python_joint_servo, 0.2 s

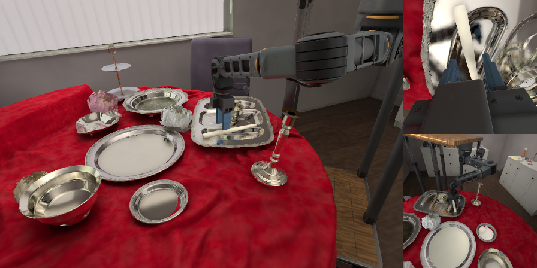R joints 18 97 103 112 90 75 95, 487 -457 89, 1 -2 -100, -71 -70 1, 45. Torso joints 235. Camera 1264 -168 535, -77 -38 -51, -42 91 -5
arm.servo_j([0.316, 1.687, 1.791, 1.960, 1.562, 1.315, 1.666])
arm.gripper.move(0.045)
torso.move(0.235)

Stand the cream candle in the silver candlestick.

arm.servo_j([0.320, 1.666, 1.818, 1.960, 1.600, 1.297, 1.647])
